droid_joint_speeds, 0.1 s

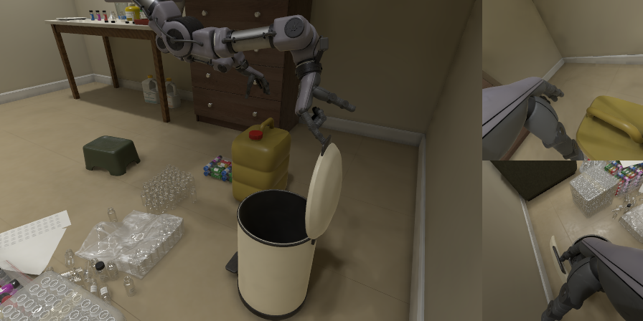R joints 43 -5 56 151 78 -25, 723 -198 638, 81 -1 -58, -46 -64 -62, 66, tips 15 -12 123, 25 94 127, 5 44 75, -11 40 66, -27 37 60. L joints -33 0 115 -33 -57 70, 282 343 512, 13 -5 -99, -57 -82 -4, 96, tips 15 12 123, 26 -105 124, 5 -106 125, -16 -106 122, -40 -102 103. Torso joints 221. Base. Camera 806 -847 896, -40 77 -50, 89 46 0

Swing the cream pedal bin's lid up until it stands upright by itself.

[0.52, 0.03, -1.01, -0.08, -0.56, 0.16, 0.32, 0.000, 0.000, 0.000, 0.000, 0.000, 0.000, 0.000, 0.000, 0.000, 0.000, 0.000, 0.000, 0.000, 0.000, 0.000, 0.00, 0.00, 0.00, 0.00, 0.00, 0.00, 0.00, 0.000, 0.000, 0.000, 0.000, 0.000, 0.000, 0.000, 0.000, 0.000, 0.000, 0.000, 0.000, 0.000, 0.000, 0.000, 0.000, 0.000, 0.000, 0.00]
